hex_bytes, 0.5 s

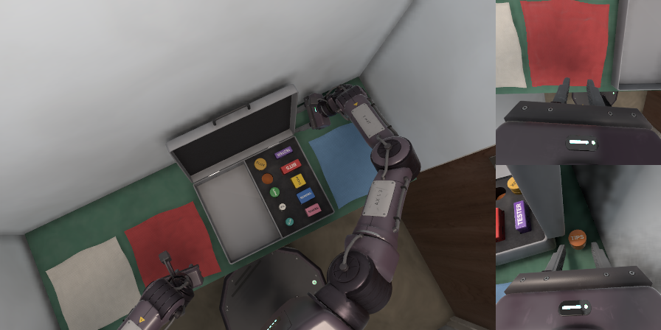R 164 1278 382, -68 72 -16, -23 -1 97, 50. L -185 1166 -106, -7 98 19, 94 0 34, 33. Base. Camera 2110, 0 98 18, 100 0 0

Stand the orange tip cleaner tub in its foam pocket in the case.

8468018928008008008BA800800800800800800B3B800800800
